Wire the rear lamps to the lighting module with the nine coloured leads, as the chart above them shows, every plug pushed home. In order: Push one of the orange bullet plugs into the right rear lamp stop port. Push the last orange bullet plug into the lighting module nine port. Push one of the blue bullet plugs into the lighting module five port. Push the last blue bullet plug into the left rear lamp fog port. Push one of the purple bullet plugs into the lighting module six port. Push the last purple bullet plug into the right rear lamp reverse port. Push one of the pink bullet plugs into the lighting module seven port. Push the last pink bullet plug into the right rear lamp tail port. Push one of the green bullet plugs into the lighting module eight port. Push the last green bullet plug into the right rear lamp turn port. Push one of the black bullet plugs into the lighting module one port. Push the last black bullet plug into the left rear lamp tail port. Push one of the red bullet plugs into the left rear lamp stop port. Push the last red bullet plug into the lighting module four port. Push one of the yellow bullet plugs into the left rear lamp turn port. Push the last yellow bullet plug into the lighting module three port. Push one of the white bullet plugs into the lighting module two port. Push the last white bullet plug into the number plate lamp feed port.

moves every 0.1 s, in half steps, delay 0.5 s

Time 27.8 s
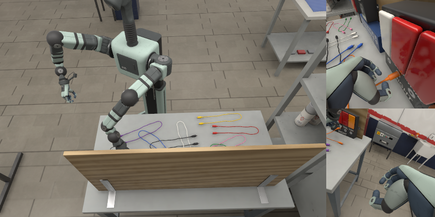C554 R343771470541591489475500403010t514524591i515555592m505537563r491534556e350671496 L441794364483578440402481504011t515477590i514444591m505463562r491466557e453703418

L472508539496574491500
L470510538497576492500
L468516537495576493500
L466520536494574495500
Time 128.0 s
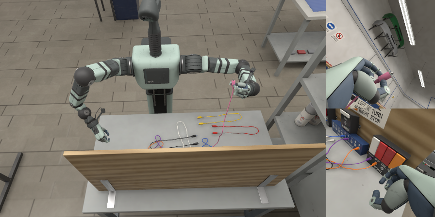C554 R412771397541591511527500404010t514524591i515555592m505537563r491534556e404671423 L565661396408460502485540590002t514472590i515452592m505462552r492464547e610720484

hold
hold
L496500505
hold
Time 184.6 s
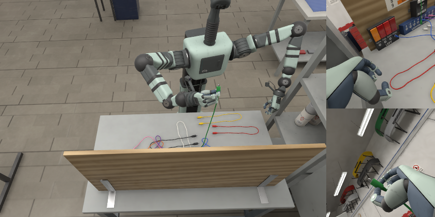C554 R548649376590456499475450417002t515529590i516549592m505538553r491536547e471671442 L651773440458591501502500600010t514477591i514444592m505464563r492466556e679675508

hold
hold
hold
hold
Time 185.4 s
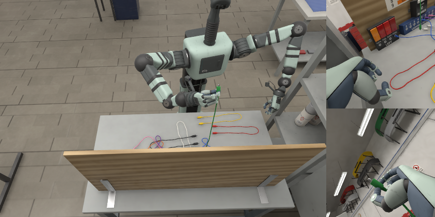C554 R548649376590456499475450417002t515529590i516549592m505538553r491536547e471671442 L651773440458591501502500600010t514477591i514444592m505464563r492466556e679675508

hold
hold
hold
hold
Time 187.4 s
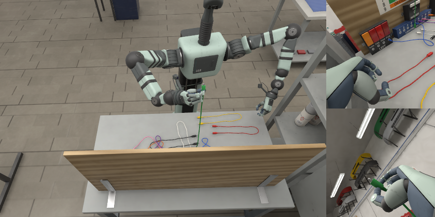C554 R524649378590456494470450419002t515529590i516549592m505538553r491536547e450671449 L630773437458591503507500600010t514477591i514444592m505464563r492466556e662675503

B515497468
B522492452
B528488439
B531486432
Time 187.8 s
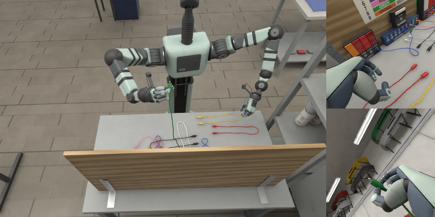C554 R505649382589456490467450420002t515529590i516549592m505538553r491536547e437670454 L614773436459591505512500599010t514477591i514444592m505464563r492466556e650676500

B531486429
B530488432
B526490440
B521492452
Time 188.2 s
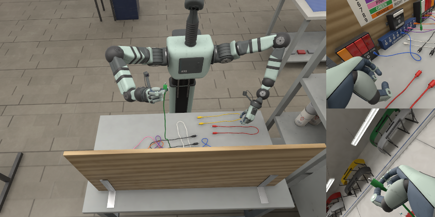C554 R489649377588457479457450424002t515529590i516549592m505538553r491536547e427671458 L603773417458590510524500597010t514477591i514444592m505464563r492466556e644675476

B514494467
B507497484
hold
hold
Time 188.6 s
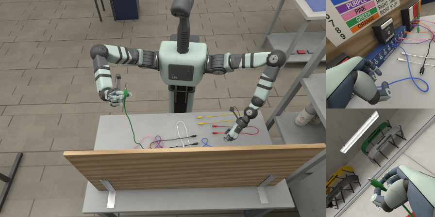C554 R458649374583456464445450433002t515529590i516549592m505538553r491536547e415671465 L579773394462591517540500592010t514477591i514444592m505464563r492466556e633675450

hold
hold
hold
hold
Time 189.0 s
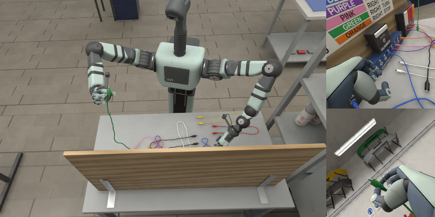C554 R445649376579456458439450438002t515529590i516549592m505538553r491536547e408670471 L566773386463591520548500588010t514477591i514444592m505464563r492466556e623675433

hold
hold
hold
hold
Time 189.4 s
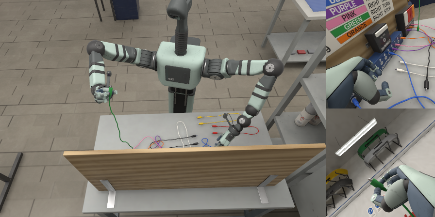C554 R447649376580456458440450438002t515529590i516549592m505538553r491536547e408670470 L568773386463591520547500588010t514477591i514444592m505464563r492466556e623675433

hold
hold
hold
hold
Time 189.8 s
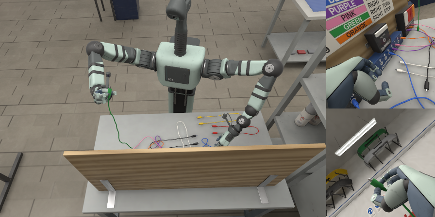C554 R446649376580456458440450438002t515529590i516549592m505538553r491536547e408671470 L567773386463591520547500588010t514477591i514444592m505464563r492466556e623675433

hold
hold
hold
hold
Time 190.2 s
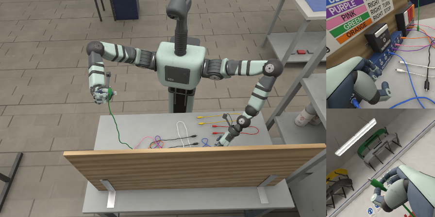C554 R446649376580456458440450438002t515529590i516549592m505538553r491536547e408671470 L567773386463591520547500588010t514477591i514444592m505464563r492466556e623675433

hold
hold
hold
Rt500509496i501491496
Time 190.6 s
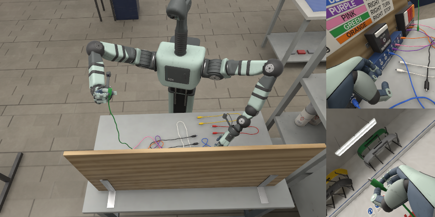C554 R446649376580456458440450438002t515529590i516549592m505538553r491536547e408671470 L567773386463591520547500588010t514477591i514444592m505464563r492466556e623675433

hold
Re492512499
Re484524501
Re480532502
Re480534502
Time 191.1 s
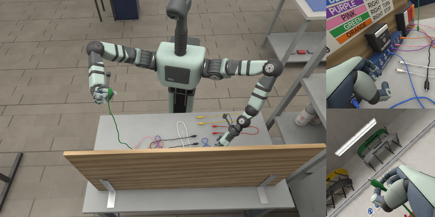C554 R446649376580456458440450438002t515529590i516549592m505538553r491536547e408671470 L567773386463591520547500588010t514477591i514444592m505464563r492466556e623675433

R496498505e481532504
R494498509e486522505
R490498514
R482498520
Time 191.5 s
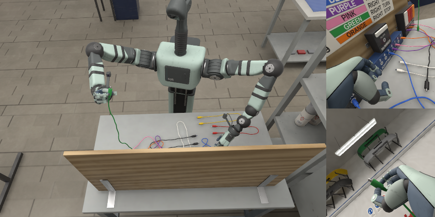C554 R447649376580456458440450438002t514529590i515550592m505538553r491536547e405674471 L568773386463591520547500588010t514477591i514444592m505464563r492466556e623675433

R474498526
R466500531
R462500536
R460500538
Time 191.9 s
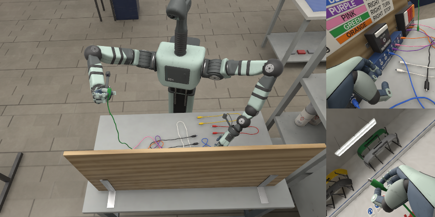C554 R446649376579456458440450438002t514529590i515550592m505538553r491536547e403679472 L567773386463591520547500588010t514477591i514444592m505464563r492466556e623675433

R460498538
R462498536
R463498538
R462498539
